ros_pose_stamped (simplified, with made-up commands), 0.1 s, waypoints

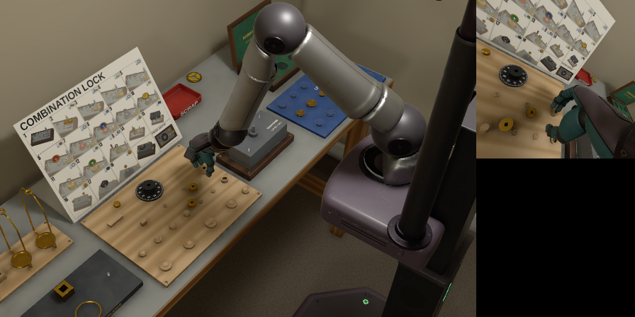R 519 110 64, -3 0 -100, 95 -30 -3, 34, tips 15 23 124, 24 71 125, 6 72 125, -10 40 65, -22 39 59. Base. Camera -231 985 1272, 41 -57 -71, -81 -59 0
pose: {position: {x: 0.5192, y: 0.1099, z: 0.0643}, orientation: {x: -0.806, y: -0.592, z: 0.012, w: 0.007}}
gripper: {position: 0.0336}
thumb: {thumb_x: 0.0148, thumb_y: 0.0229, thumb_z: 0.1245}
index: {index_x: 0.0235, index_y: 0.0712, index_z: 0.1254}
middle: {middle_x: 0.0063, middle_y: 0.0718, middle_z: 0.1255}
ring: {ring_x: -0.0100, ring_y: 0.0400, ring_z: 0.0654}
little: {little_x: -0.0215, little_y: 0.0390, little_z: 0.0590}
base: {forward: 0.0000, left: 0.0000, turn_left: 0.000}

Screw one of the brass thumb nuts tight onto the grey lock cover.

pose: {position: {x: 0.5217, y: 0.1399, z: 0.0500}, orientation: {x: -0.818, y: -0.575, z: 0.002, w: 0.001}}
gripper: {position: 0.0344}
thumb: {thumb_x: 0.0147, thumb_y: 0.0223, thumb_z: 0.1246}
index: {index_x: 0.0235, index_y: 0.0715, index_z: 0.1255}
middle: {middle_x: 0.0063, middle_y: 0.0711, middle_z: 0.1250}
ring: {ring_x: -0.0101, ring_y: 0.0401, ring_z: 0.0654}
little: {little_x: -0.0212, little_y: 0.0390, little_z: 0.0591}
base: {forward: 0.0000, left: -0.0001, turn_left: 0.000}
